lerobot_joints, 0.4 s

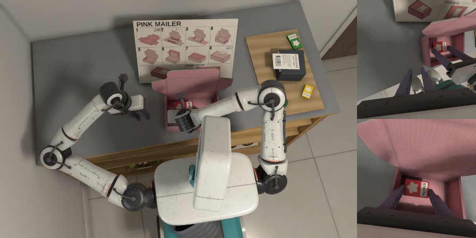R joints 133 3 -108 115 -83 72 -67, 398 18 65, 49 -6 -87, -10 -100 1, 82. L joints 103 58 -70 114 -60 100 -121, 362 190 141, -2 -30 -95, -9 -95 30, 30. Torso joints 203. Base. Camera -81 110 1373, 32 -5 -95, -14 -99 0
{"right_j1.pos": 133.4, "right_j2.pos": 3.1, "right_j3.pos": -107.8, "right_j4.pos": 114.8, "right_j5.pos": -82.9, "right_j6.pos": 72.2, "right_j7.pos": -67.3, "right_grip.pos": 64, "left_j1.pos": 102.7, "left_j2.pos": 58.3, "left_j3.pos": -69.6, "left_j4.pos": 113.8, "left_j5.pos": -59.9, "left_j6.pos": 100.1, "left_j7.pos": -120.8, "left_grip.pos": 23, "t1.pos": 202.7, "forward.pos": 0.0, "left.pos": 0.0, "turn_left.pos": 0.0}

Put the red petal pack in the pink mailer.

{"right_j1.pos": 129.9, "right_j2.pos": 0.8, "right_j3.pos": -112.0, "right_j4.pos": 116.9, "right_j5.pos": -89.3, "right_j6.pos": 68.3, "right_j7.pos": -61.9, "right_grip.pos": 76, "left_j1.pos": 102.7, "left_j2.pos": 58.3, "left_j3.pos": -69.5, "left_j4.pos": 113.8, "left_j5.pos": -59.9, "left_j6.pos": 100.0, "left_j7.pos": -120.9, "left_grip.pos": 23, "t1.pos": 203.1, "forward.pos": 0.0, "left.pos": 0.1, "turn_left.pos": 0.0}
